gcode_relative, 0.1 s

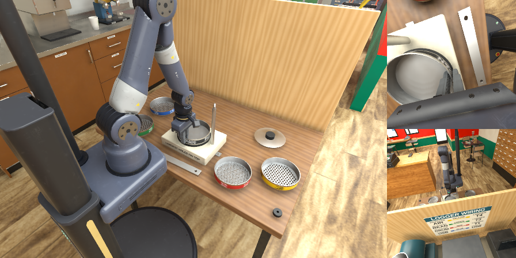R 320 -51 78, 0 0 -100, -100 -3 0, 10. Base. Camera -257 -542 758, 61 47 -63, 60 -80 -1

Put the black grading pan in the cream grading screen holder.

G91 G1 X0.0 Y0.0 Z0.0 A0.0 B0.0 C0.0 S22.1
